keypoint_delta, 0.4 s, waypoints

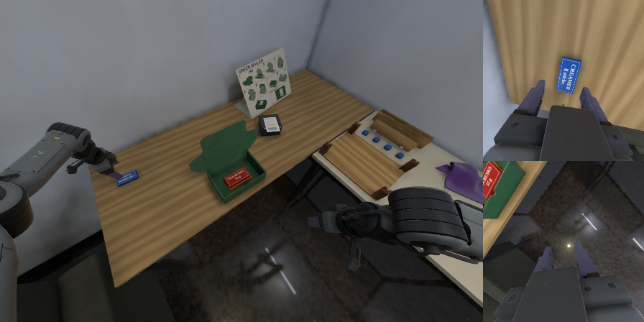R 250 543 114, -12 97 21, 99 12 0, 44. L -587 657 375, -7 99 13, 50 15 -85, 71. Base. Head 0 57. Camera 753, 0 84 54, 100 0 0

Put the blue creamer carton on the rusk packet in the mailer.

R500500500 L500548499501501501500501501 B500500500 E501500
